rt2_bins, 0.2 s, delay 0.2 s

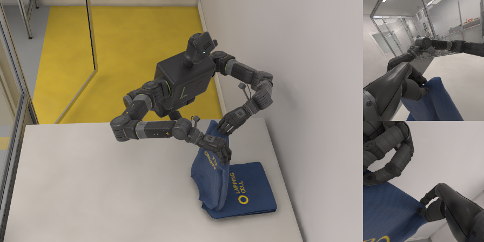R 636 -249 1152, 59 22 -77, 61 49 62, 3, tips 18 35 125, 22 53 126, 9 53 128, -13 48 122, -28 49 110. L 498 -166 1154, -25 -42 -87, -14 91 -40, 2, tips 14 -35 125, 21 -52 126, 1 -51 126, -12 -48 121, -27 -49 109. Base. Camera 1210 -1036 2465, -48 44 -76, 60 80 8

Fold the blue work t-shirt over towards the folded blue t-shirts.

0 116 118 134 128 128 128 254 128 128 128 128 128 128 128 128 128 128 128 128 128 128 128 116 118 134 126 129 124 255 128 128 128 128 128 128 128 128 128 128 128 128 128 128 128 128 128 128
